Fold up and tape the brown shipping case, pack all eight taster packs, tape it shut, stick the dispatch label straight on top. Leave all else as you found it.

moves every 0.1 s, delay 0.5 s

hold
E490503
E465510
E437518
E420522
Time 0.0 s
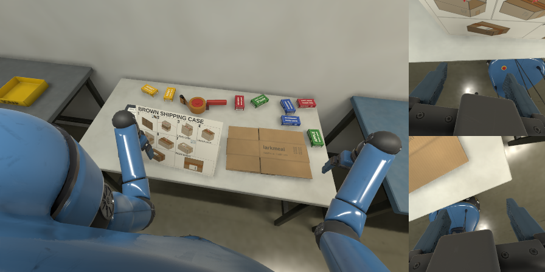C555 R635674322500600500592500462094e589636261 L432686354500600500592500462094e452650281 E522555

E425521
E450514
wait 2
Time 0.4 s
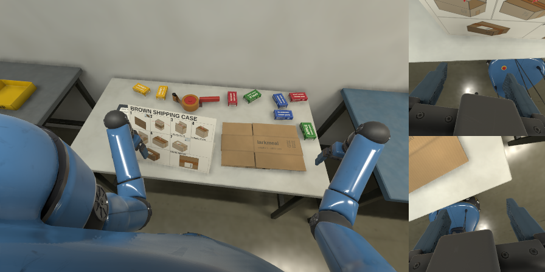C558 R618673344500600500597500478094e582635276 L411685341500600500597500478094e444649272 E513558

hold
hold
hold
hold
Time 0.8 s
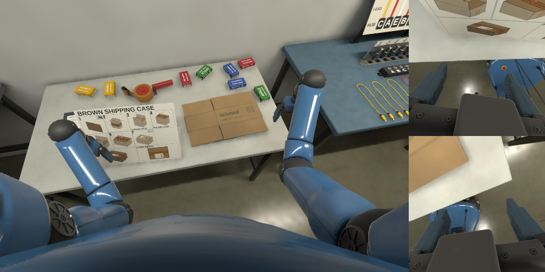C561 R591672367500600500600500499094e571634292 L390684321500600500600500499094e437647260 E501561

R482509498500500500460 L508485514505500505460
R464518496500500500460 L516471528510501509460
R459521495500500500460 L519467532510501509460
R459521495 L519467533509501508500
R459521495 L518467533508501508500
R459521495500499500460 L518467532508501508460
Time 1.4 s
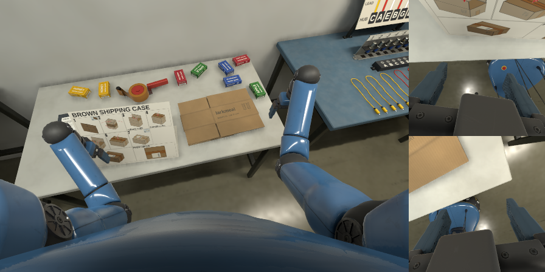C561 R589672368500600500600500500094e569635292 L390683320499600501600501500094e437648259 E500561

R459521495500499500460 L519467532508501508460
R459520495500500501460 L519467531508501508460
R459520495500500501463 L519466531507501507465
R459521495 L519466531507500507500
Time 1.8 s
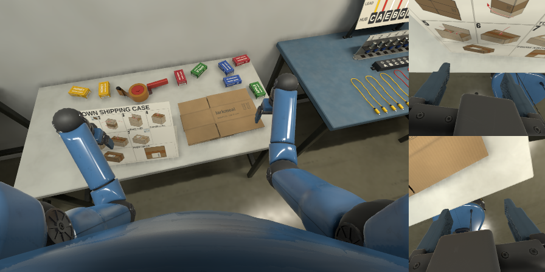C561 R570682366500600500600500500073e561638287 L398668335485598516599515500071e439647264 E500561

R459521495 L519467532507500507500
R462519495 L518470529506501507500
R477511497 L511481518
L504493505501500501500
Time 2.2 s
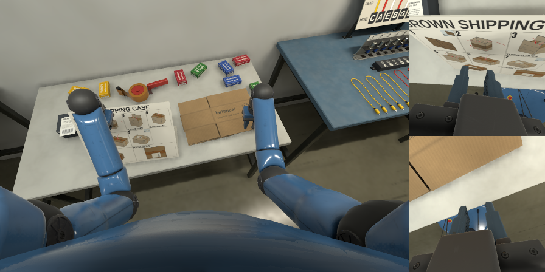C561 R552691363500600499600500500015e554640284 L407653349473592527596528501014e441645272 E500561

hold
R500499499501499500500 L500500499
hold
R500500500500500500500
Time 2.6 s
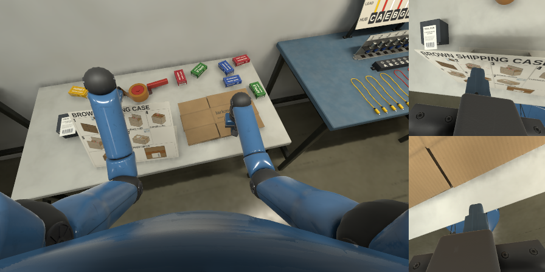C561 R534700361500600499600500501000e549640283 L415639363464586536593538503000e444641282 E500561

hold
B502496502
B506488505
B511479509
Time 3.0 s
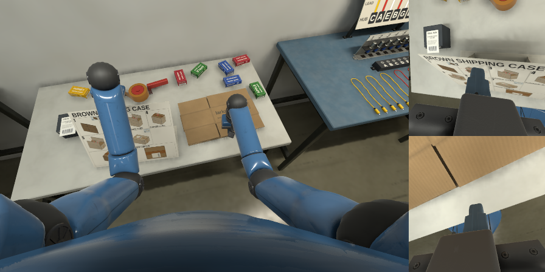C561 R534700361500600500600500501000e549641283 L415639363464586536593538504000e444641282 E500561

B516471512
R504501502 B520463514
B523457517
B525452520
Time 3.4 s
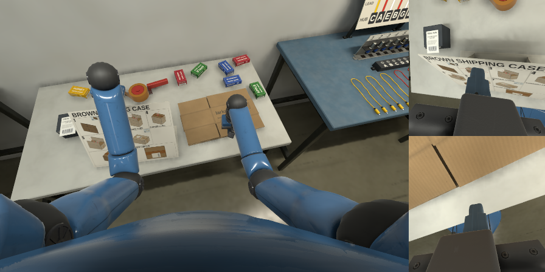C561 R535700362501600500600499501000e551640284 L415639363464586536593537504000e446641283 E500561

B528448522
B530445523
B532443524
B532442525
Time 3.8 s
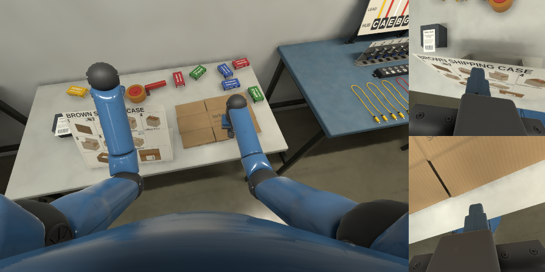C561 R535700362500600500600500501000e552640285 L415639363464586536593537504000e447641283 E500561

B531442524
B530444523
B529448522
R498499499 B527451521
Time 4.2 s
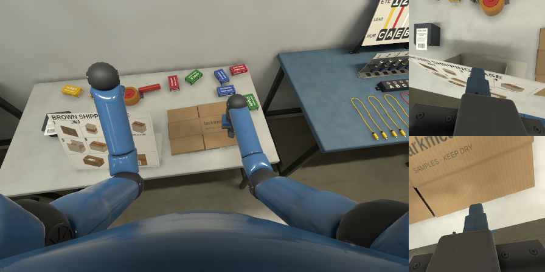C561 R535700362500600500600500501000e552640286 L415639363464586536593537504000e447641284 E500561

B523456518
B520463516
B516470513
B512477509
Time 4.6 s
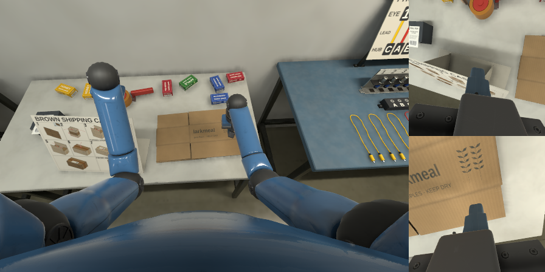C561 R534700361500600500600500501000e551640284 L415639363463586536592538504000e445641283 E500561

B507486506
B503494503
hold
hold
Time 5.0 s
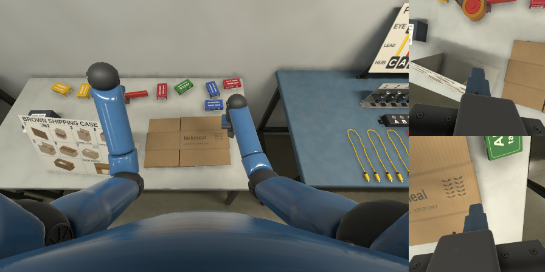C561 R534700361500600500600500501000e548640282 L414639363463586536592538504000e443641282 E500561

hold
hold
hold
R501502500 L501502500
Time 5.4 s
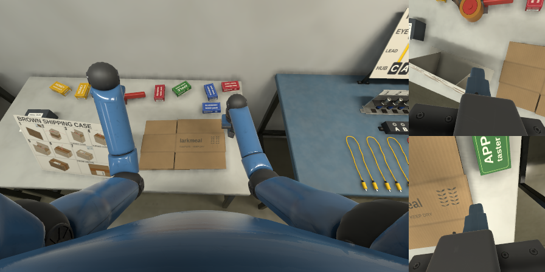C561 R534700361500600500600500501000e548640282 L415639363463586536592538504000e443641282 E500561

R500508500e500508500 L500508500e500508500
R499515499e500517500 L499515499e500517501
R499519499e500521500 L499520499e500521501
R500519500e500520500 L500519500e500520501
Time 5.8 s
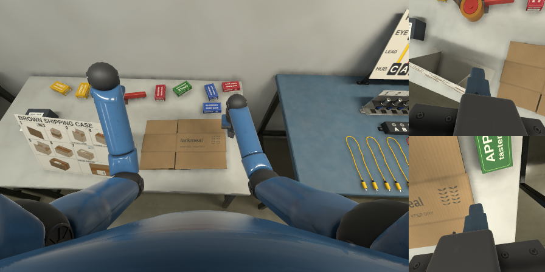C561 R534700361500600500600500501000e549640283 L415639363464586536593538504000e444641282 E500561

R500515501e500516500 L501514501e500515501
hold
L500500499
hold
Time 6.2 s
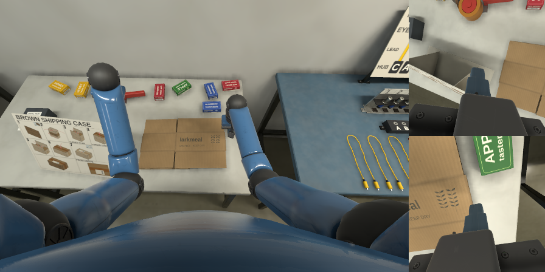C561 R534700361500600500600500501000e549642283 L415639363464586536593538504000e444642282 E500561

R500500499
hold
L500503503
L497517513497499499500
